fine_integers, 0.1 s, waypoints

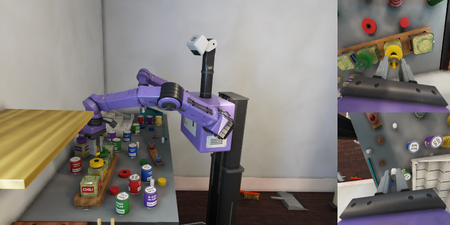R 325 -395 233, 0 0 -100, 99 -17 0, 18. L 610 134 172, 0 -1 -100, 59 81 0, 31. Base. Camera 548 1180 627, -24 -94 -26, -97 24 4
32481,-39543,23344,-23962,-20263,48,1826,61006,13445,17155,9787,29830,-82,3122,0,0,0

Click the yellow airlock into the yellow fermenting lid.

32448,-39544,23368,-24012,-20309,-39,1494,60940,13329,15194,9872,29796,-65,2095,10,0,1
